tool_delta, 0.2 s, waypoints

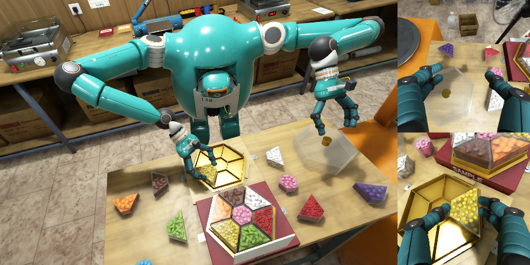R -26 629 413, 55 74 -39, -64 7 -76, 50, tips 0 -34 145, 12 34 147, -12 33 147. L 376 484 448, 18 76 -62, -96 0 -27, 79, tips 0 49 145, 12 -48 146, -12 -48 146. Camera 683, -7 72 69, 100 9 0

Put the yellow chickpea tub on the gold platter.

R497500503500500500485t500503500i500497500m500497500 L500499500499500500501t500500500i500500500m500500500
